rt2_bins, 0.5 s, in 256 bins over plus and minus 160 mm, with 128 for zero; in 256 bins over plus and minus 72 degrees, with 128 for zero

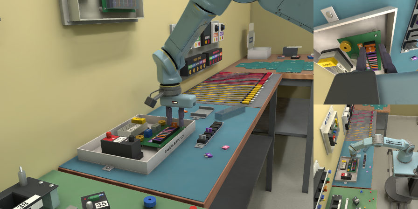R 613 74 41, 0 0 -100, -100 0 0, 28. Base. Camera 230 855 342, 47 -84 -27, -88 -47 -6

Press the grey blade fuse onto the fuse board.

0 114 133 150 128 128 128 157 128 128 128
